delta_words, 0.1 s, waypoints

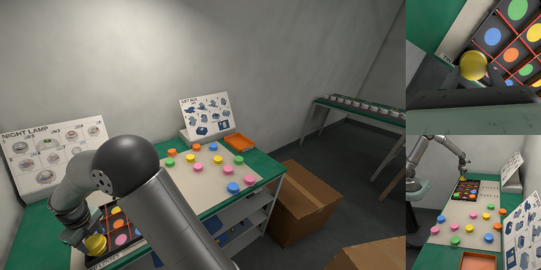R -392 623 306, 0 100 0, 24 0 97, 57. Base. Camera 709, 0 52 86, 100 0 0

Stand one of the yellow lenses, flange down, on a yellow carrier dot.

R right 1 down 17 tipaway 0 close 5 B500500500
